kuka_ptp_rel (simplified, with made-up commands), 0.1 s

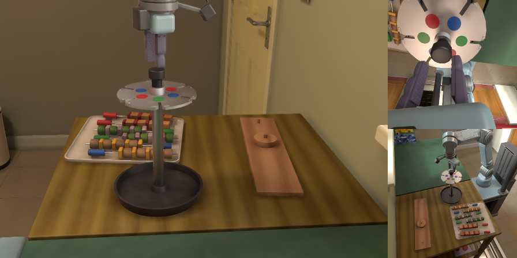R joints -15 15 6 69 -43 119 139, 496 152 301, 0 -1 -100, 37 -93 1, 36. Torso joints 511. Base. Camera 473 -604 510, 11 90 -42, 99 -11 2

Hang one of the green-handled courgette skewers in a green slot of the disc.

PTP_REL {A1 -1.26, A2 -0.27, A3 1.20, A4 -0.38, A5 -1.86, A6 0.99, A7 -5.01}
GRIP(22.0)
